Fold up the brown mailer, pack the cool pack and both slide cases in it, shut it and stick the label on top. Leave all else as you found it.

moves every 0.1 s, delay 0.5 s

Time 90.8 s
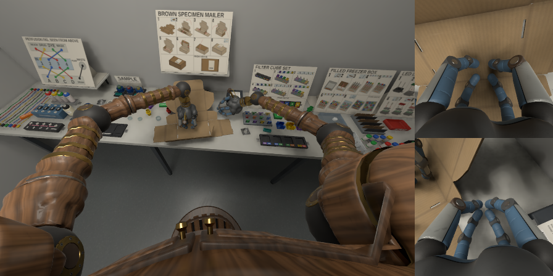C556 R520681439429562534570556544014t500483679i517500679m500517678r483500679e622612328 L466686405501600498430499429036t500528678i528500679m500472679r473500678e393595333 E492556

R488483468498496494500t500499500 Lr488498505
R480487473497497494500 Lr488498504
R474492479497498495500 Lm502492504
R472495485498499495500t500498501e487480519 Lr487498504
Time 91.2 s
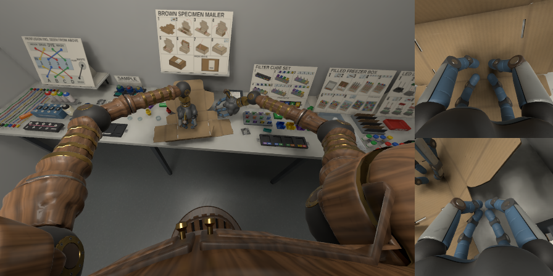C556 R516678432428564528568554550014t500483679i517500679m500517678r483500679e624609329 L466686404501600498430499429036t500528678i528500679m500472679r474500679e393595333 E492556

R472498489498499495500e483481521
R473501495498500495500t500498501e479484522
R473505498498502495500t500498501e477488521
R474508502499504496500e475492520 Lr487497505
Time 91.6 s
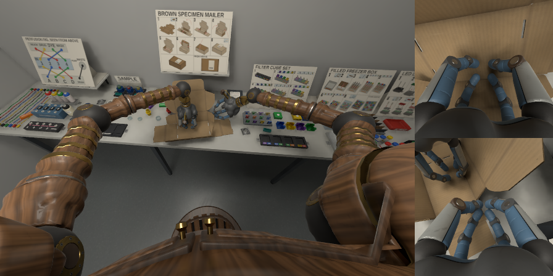C556 R512672419432570523569550552013t500484678i517500679m500517678r483500679e629597330 L466686405501600498430499429036t500528678i528500679m500472679r473500679e393595333 E492556

R476511505499504496500 Lm503491504
R483509505499503496500t500501500
R492504502
Lm503492505
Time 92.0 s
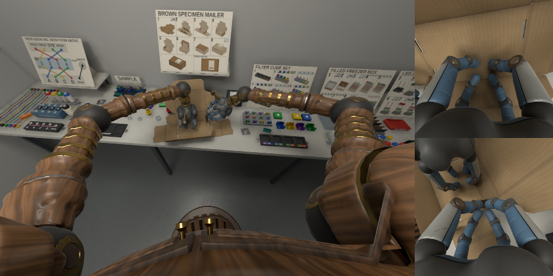C556 R500671414438576520573546551014t500483679i517500679m500517678r483500679e623588338 L466686405501600498430499429036t500528678i528500679m499472679r472500678e393595333 E492556

Lt500500501r486498506
Lt500498499i496500498m501501500r499500501
R499500500 Lt500500501i499500500m501498502r496500503
hold
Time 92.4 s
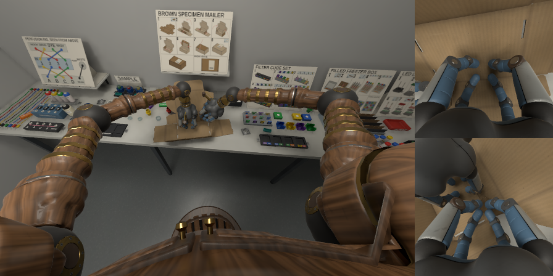C556 R491675415444580521578543546015t500482679i517500679m500517678r483500679e613585346 L466686404501600498430499429036t500528678i528500679m500472678r473500678e394595333 E492556

R498501500 Li502500501
Lr494499503
R499501499 Lt500502500
hold
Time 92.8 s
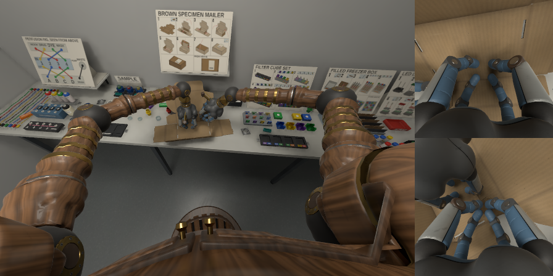C556 R491675415444580522578542546014t500483679i517500679m500517678r483500679e613585346 L466686404501600498430499429036t500527679i527500678m500472679r473500678e393595333 E492556

Ri501500500 Lt500503501m500499503r493499504
R502498498t500498500i502500500m500502501r498500500
R516491491500501501500i503500500
R531485484500503501500t500497500i504501500m500503500r498500500e532489481 Lm500498503r492499504
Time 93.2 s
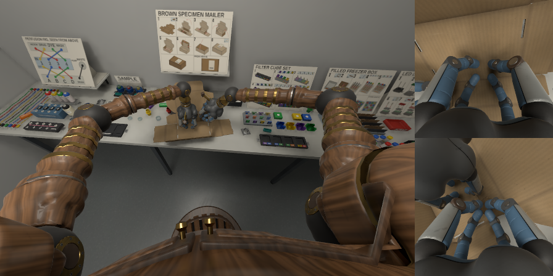C556 R491676416444580522578542546014t500483679i517500679m500517678r483500679e613585346 L466686404501600497430499429035t500526679i528500679m500472678r474500678e394595333 E492556

R539485480500505499500i504501500m500503500r498500500e534482479 Lr492498504
R537488479500504497500t500498500i503500500m500503500r497500500e529480481 Lm500497503r491498504
R530493484501496496500t500497500i502500500m500504500r497500500
R523496491503486496500i502500500r497500500
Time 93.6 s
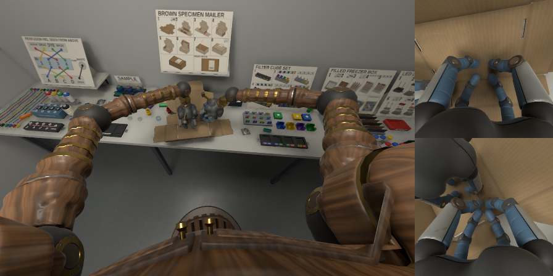C556 R492675415444580522578542546016t500482679i518500679m500518679r482500679e613585345 L466686404501600498429499429035t500528679i528500679m500473679r474501678e394595333 E492556

R518497496504482497500t500496500i503500500m500504500r496500500
R516497497504481497500 Lr491498504
R514498497504481497500t500496500i504500500m500504500r496500500 Lm501497502
R515498498505481497500e503506496
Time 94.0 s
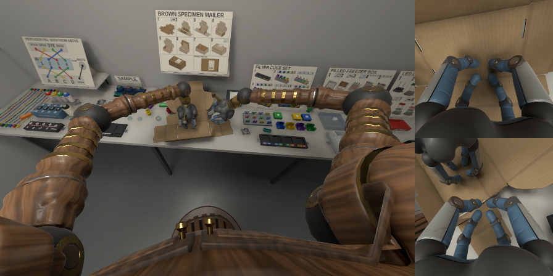C556 R508669407446580525581541542022t500479679i522500679m500521679r479500679e627578337 L466686405501600498429499429036t500528679i528500679m500473679r473501679e393595333 E492556

R515499499505482497500t500497500i504500500m500504500r496500500 Lt500501500r491497504
R517500500505482497500t500498500 Lr490497504
R519503501506482498500t500497500i504500500m500504500r496500500
R522504503506482498500t500497500 Lm501497503
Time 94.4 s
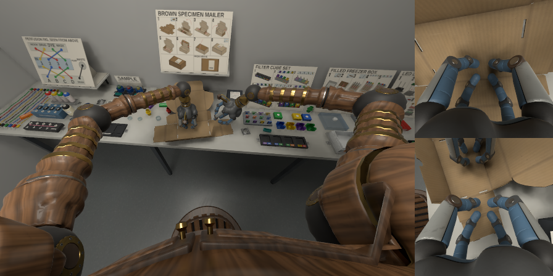C556 R517668404445582516569534565030t500475679i525500679m500525679r475500679e633577332 L466686405501600498430499429036t500528679i528500679m500473679r473501679e393595333 E492556

R523506502506482498500t500496500i504500500m500504500r496500500 Lt500500501
R521506502506481498500e500511497 Lr489497505
R518507501506482498500t500496500i504500500m500504500r496500500e498508500
R513508500506482498500e496507502
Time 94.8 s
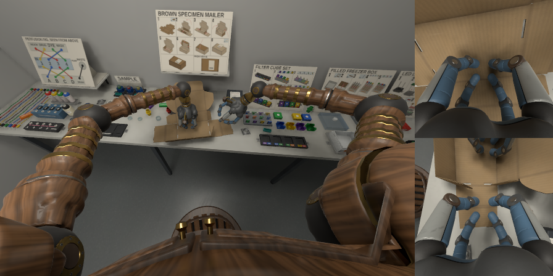C556 R524668404445583508549525583037t500472679i529500678m500529679r471500679e635580329 L466686405501600498430499429037t500528679i528500679m500472679r473500678e393595333 E492556

R508509496507482499500t500496500i504500500m500504500r496500500e496508502
R504510490507482499500 Lm502497503
R502511479508483499500t500498500i503500500m500503500r497500500 Lr488498505
R501511472507485500500
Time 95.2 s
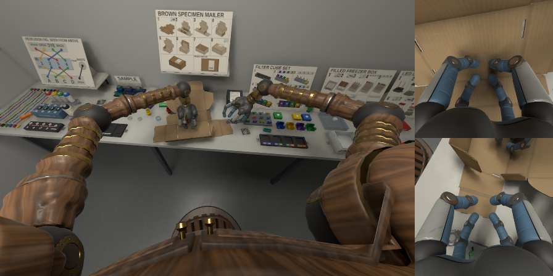C556 R534670405445584500524516596046t500467679i532500678m500533679r467500679e637585326 L466686405501600497429499429036t500528679i528500679m500472679r473500678e393595333 E492556

R500506481504491500500m500501500 Lt500500499
R500502494501497500500
Lm502497502
Lr488497505
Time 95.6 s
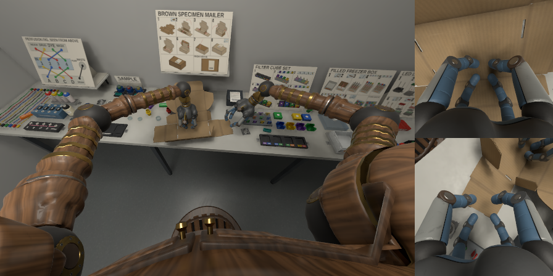C556 R538675401447585494498505600054t500463679i536500678m500537679r464500679e636588326 L466686404501600497429499429036t500528679i528500679m500472679r473500679e393595333 E492556

R498500501 Lm502497502r487497505
R496503506
R494507511 Lm502497503
R494509514e487505513
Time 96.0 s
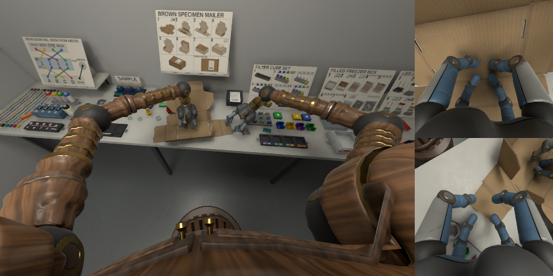C556 R539677395447585493486499599055t500463679i538500678m500538679r462500679e639591322 L466686405501600498430499429036t500528678i528500679m500472679r473500679e393595333 E492556

R494509514e487504513 L497513496
R494508514e487505512 Lr486497506
R493508512
R491504506 Lr485497506
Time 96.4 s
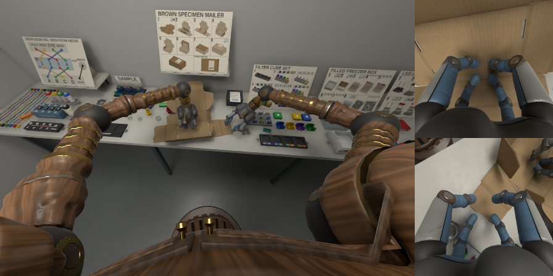C556 R538678397447585493486500599055t500463679i538500678m500538679r462500679e638592323 L466686405501600498430499429036t500528678i528500679m500472679r473500678e393595333 E492556

R489501500
R486501498
R485501497
R487498497
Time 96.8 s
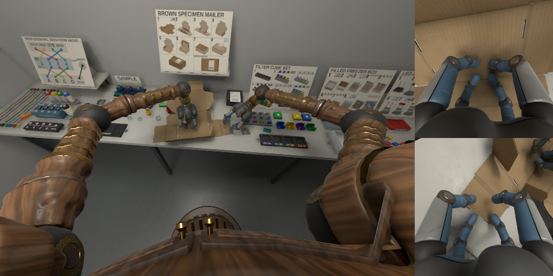C556 R535682403447585493486500599055t500463679i538500678m500538679r462500679e633593327 L466686405501600498430499429036t500528678i528500679m500472679r473500678e393595333 E492556

R489494497r506502500 Lm504496502
R490491497r510502499
R491487498r515502497e499497502 Lr485496506
R492482498r519503495e500494502
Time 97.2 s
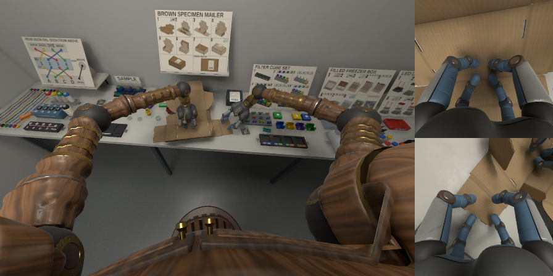C556 R532682405449586493487500599055t500463679i538500678m500538679r458499679e630594330 L466686405501600498430499429036t500528678i528500679m499472679r472500679e393595334 E492556

R490480498r523503494e500494502 Lm503496503
R485481497r525503493 Lr484496506
R482485497r526504492
R485492498r524504492 Lm504495503
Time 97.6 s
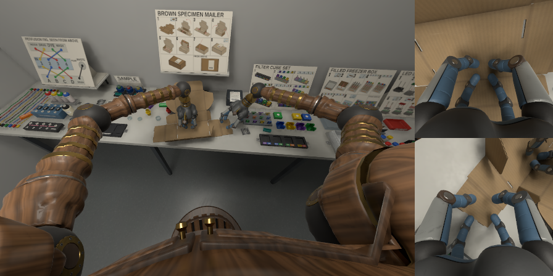C556 R531679404449586493487500599055t500463679i538500678m500538679r449499682e630592331 L466686405501600498430499429036t500528678i528500679m500472678r473500678e393594333 E492556

Rr519504494 Lm505495503
Rr507503498
Rr493500503
Rr486498505 Lm505495503
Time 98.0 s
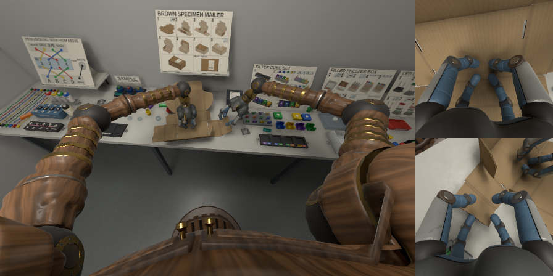C556 R528671404450586493487500599055t500463679i538500678m500538679r456499680e631587332 L465686405500600498430498429035t500528678i528500679m499473679r472501679e393594333 E492556

Rr487498505
R500499498r492498503
R500499498r496499501 Lr484495506
R500499499 Lm506494503
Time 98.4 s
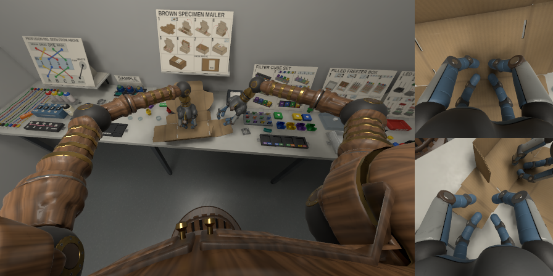C556 R526670403448585493486500599055t500463679i538500678m500538679r478502673e630587332 L466686405501600497430499429035t500528678i528500679m499473679r472500678e394594333 E492556

hold
hold
R509507501 L499514496
R518515503 L499515496
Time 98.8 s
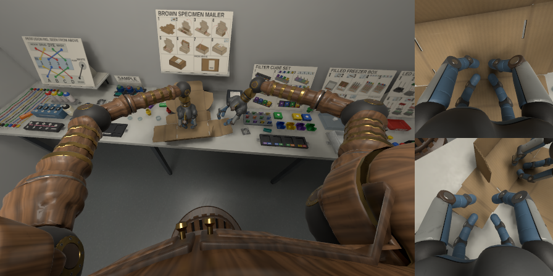C556 R526669403448585493486500599055t500463679i538500678m500538679r464500679e631587332 L466686405500600497430498429035t500528678i528500679m499473679r472501679e394594333 E492556

R523518504e503510494 L500516496
R521517504 L500517496m506493503
R511515502 Lr483494507
R502514500 Lm506493504
R497513499 Lm506493504
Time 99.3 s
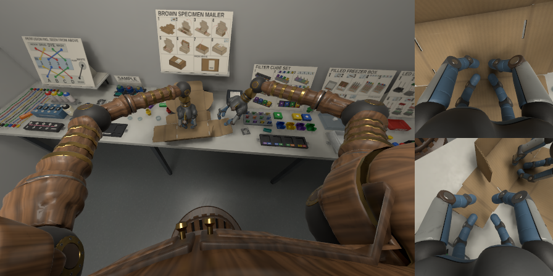C556 R528670403448585493486500599055t500463679i538500678m500538679r462500679e632588331 L466686405500600498430498429035t500528678i528500679m499473679r472501678e394594333 E492556

R496511500
R493507499 Lm506492504
R489502498 Lr482493507
R487500498e493498508
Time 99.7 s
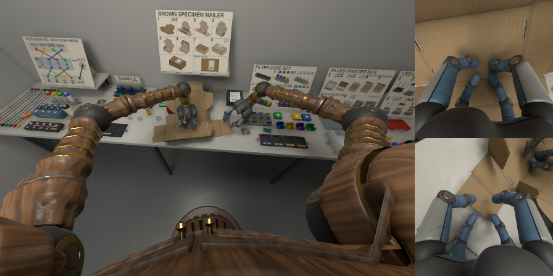C556 R536678405447585493486500599055t500463679i538500678m500538679r462500679e633592329 L465686405500600498430499429035t500528678i528500679m500473678r473501678e393595334 E492556

R487499499
R492495499
R497491499
R499488500 Lm507491505
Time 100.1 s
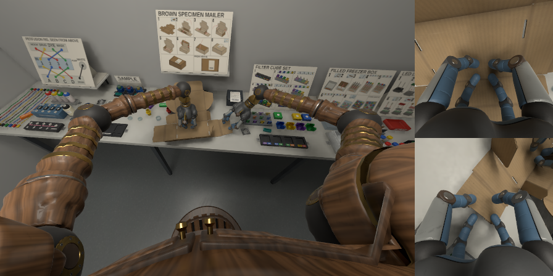C556 R534682404447585493486500599055t500463679i538500678m500538679r463500678e631595329 L466686405500600498430499429035t500528678i528500679m500473678r473501678e394595334 E492556

R498486500 Lr481492508
R497483500
R496481500e500489504
R492482499e498488506 Lm507490505
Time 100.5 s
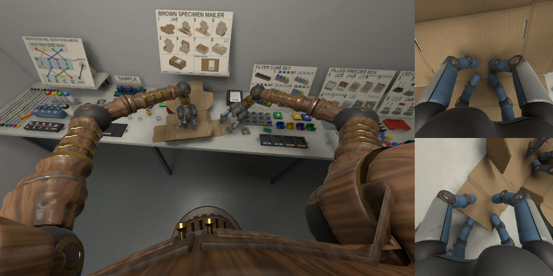C556 R530682404448585493486500599055t500463679i538500678m500538679r462500679e630594331 L466686405500600498430499429035t500528678i528500679m500473678r473501678e394595334 E492556

R488485498
R490491498 L500517495496501500500m506490505
Lr480492507
Rr502500500 Lr479492507
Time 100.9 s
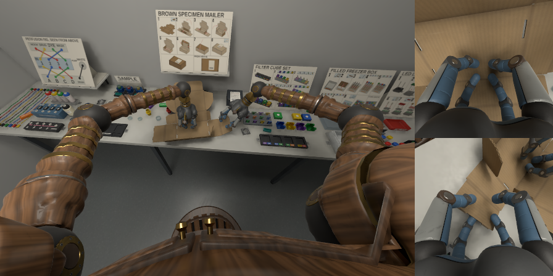C556 R529676404448585493487500599055t500463679i538500678m500538679r462500679e631591331 L465686405500600498430499428035t500528678i528500679m500473679r473501679e394595334 E492556

R499500500
Lm507489505r479491507
Rr503500499
R498500500
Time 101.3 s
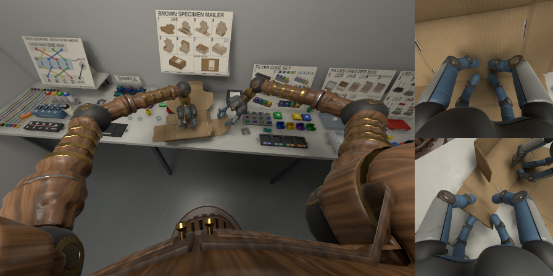C556 R526669403448585493487500599055t500463679i538500678m500538679r461500679e631587332 L466686405500600498430498429035t500528678i528500679m500473679r473500679e394594334 E492556

R497501501
R497501501
Lr478491507
hold
Rr503501499
R501498500t500497500i503500500m500503500r500501499
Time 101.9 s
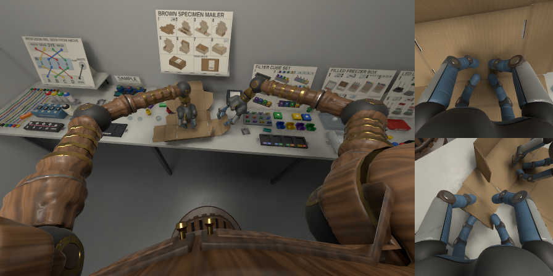C556 R526669403448585493486500599055t500463679i538500678m500538679r462500679e631587332 L465686405500600498430498429036t500528678i528500679m500473679r473500679e394594334 E492556

R510494500498502500500r499501499
R518492501496506499500t500497500m500503500r498500499
R521499502493511498500t500496499i504500500m500504500r496500499 Lm507489505r477491507
R519507502491514498500t500496500r495500500e504496497
R516511502491515498500t500495500i505500500m500505500r494500501 Lm508489504
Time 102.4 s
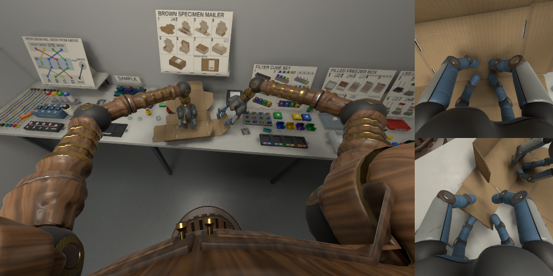C556 R525670403448585493486500599056t500463679i538500678m500538679r462500679e630587333 L465686405500600498430498429036t500528678i528500679m500472679r473500679e394594334 E492556

R512511502491515498500r495500501
R506512500491515497500t500495500i506500500m500506500r494500500 Lm508488504
R502510499491515497500i504500500m500504500r496500500
R499509499491515498500t500495500i506500500m500506500r494500500 Lm508489505r477492507
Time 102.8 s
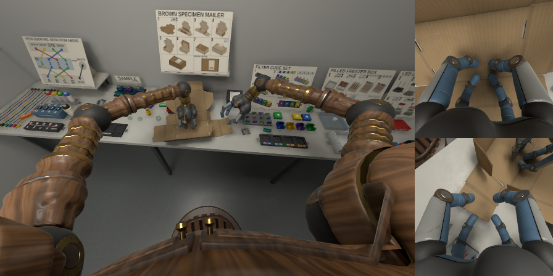C556 R533668404448585493498508600065t500458679i542500678m500542679r459500678e633586331 L465686405500600498430498429036t500528678i528500679m499472679r473500679e394594334 E492556

R498509498492515498500i503500500m500503500r497500500e496498505
R497510498492515498500t500495500i505500500m500505500r495500500e496496505
R496511498492514498500 Lr476492507
R495514499494511498500
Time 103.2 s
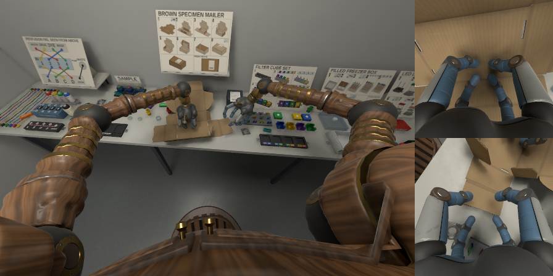C556 R537673404449586493522521595076t500452679i548500678m500548679r452500678e634585330 L465686405500600498430498429037t500528678i528500679m500472678r473499679e394594334 E492556

R494514499496507499500
R490508498 Lr477493507
R486498498 L500517496
R485487498
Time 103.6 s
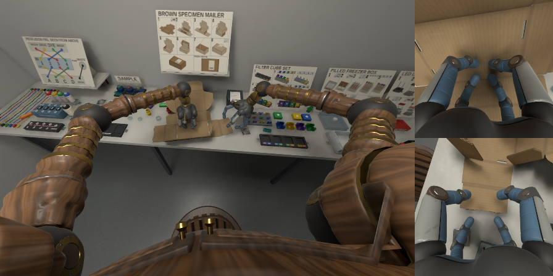C556 R537678404450586493543532584086t500447679i553500679m500553679r447500679e633584331 L465686405500600498430498429037t500528678i528500679m500472678r473499678e394595334 E492556

R485481498 Li500499500m509489506r477493508
R482483497e494489508
R479492497e491492510
R481507498
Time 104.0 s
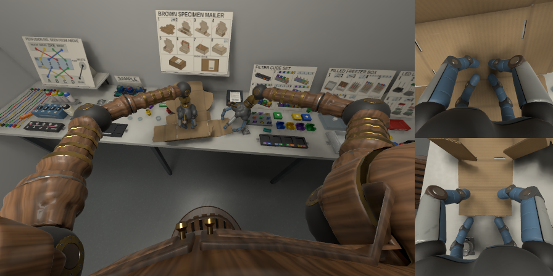C556 R534682403450586493551536578089t500446679i554500679m500554679r446500678e631586332 L465686405500600498430498429036t500528678i528500679m499472678r472499678e394595334 E492556

R485516498
R492511499r500499500
Lr477493508
hold
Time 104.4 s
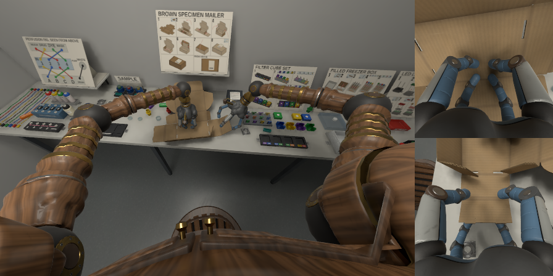C556 R527675402451587493551535579090t500446679i554500679m500555679r446501678e630582335 L465686405500600498430498429036t500528678i528500679m499473679r472500679e394595334 E492556

hold
R491504499 Lm510488506
R483508498 Lr477494508
R479507497
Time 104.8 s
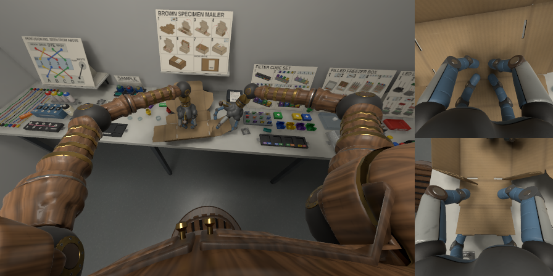C556 R522679401450587493551536579090t500446679i554500679m500555679r446500679e626584337 L466686405500600498430498429035t500528678i528499679m500473679r472500679e394594334 E492556

R479502497500500498500 Lm510487505
R481497497501500492500m501499500e480478519
R485493497502500485500
R485489498502499482500 Lm510486505r477494507
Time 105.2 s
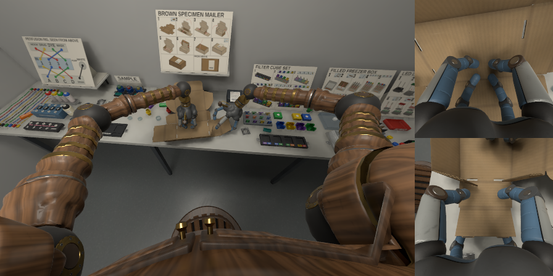C556 R520680401450586493551536579090t500446679i554500679m500555679r446500679e626584337 L465686405500600498430498429035t500528678i528499679m499473679r472500679e394594334 E492556

R484487498502499483500
R483484498502500488500t500499500
R483481497m501498500e481480511
R485478497500500504500e498492502
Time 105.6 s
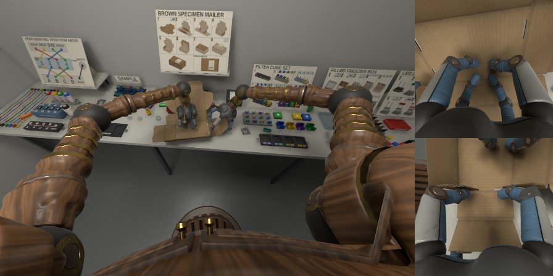C556 R512681400457590494554531579090t500446679i554500679m500555679r445500679e619581342 L465685405500600498430498429035t500528678i528499679m500473679r472500679e393594334 E492556

R487475498498500511500t500502500i498500500m501499500r500500501e512505494
R487474498498500515500t500506498i491500498m500490497r509500498e519514490 Lm510486505
R489475498498499516500t500514496i481500495m500479494r520500494e522520487
R505479501498500513500t500522492i469500488m500466487r533500487e527518483
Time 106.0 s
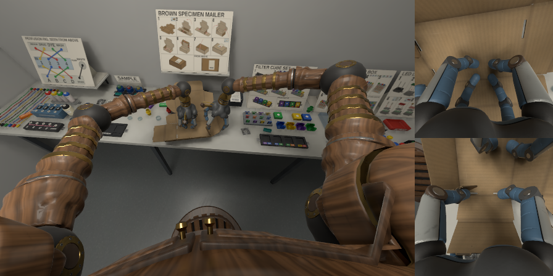C556 R507675399476597497558517579090t500446679i554500679m500556679r445500679e607566352 L466686405500600498430498429036t500528678i528499679m500472679r472500679e394594334 E492556

R524484504498500510500t500516495i476500491m501474491r525500491e531515479
R538492505498500509500t500504499i493500498m501493498r506500498e533521475 Lr477495508
R544497506499500509500t500493503i510500505m501509505r490500505e533525472
R546501506499500510500t500489504i516500507m500515506r484500507e530528471 Lr476496508
